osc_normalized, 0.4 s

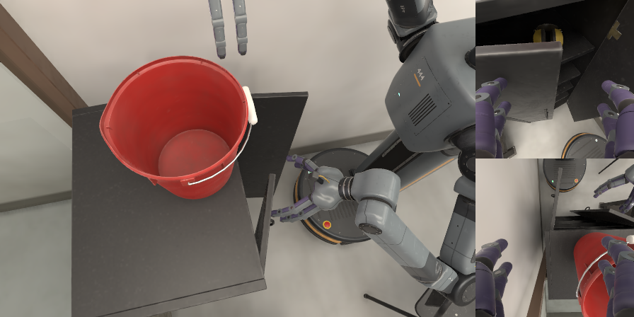R 661 -148 1533, 0 0 -100, 0 100 0, 151, tips 22 -87 176, 22 87 176, -22 87 176, -22 -87 176. L 546 150 1162, 62 -37 -70, -50 -87 2, 151, tips 22 87 175, 22 -88 176, -22 -88 176, -22 88 176. Camera 736 381 2012, -7 -39 -92, -98 21 -1

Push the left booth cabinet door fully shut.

[0.000, -0.001, 0.000, 0.000, 0.000, 0.000, -1.00, 0.000, 0.000, 0.000, 0.000, 0.000, 0.000, 0.000, 0.000, 0.000, 0.000, 0.000, 0.000, 0.296, -0.105, -0.010, 0.013, -0.031, 0.007, -1.00, 0.000, 0.000, 0.000, 0.000, 0.000, 0.000, 0.000, 0.000, 0.000, 0.000, 0.000, 0.000]
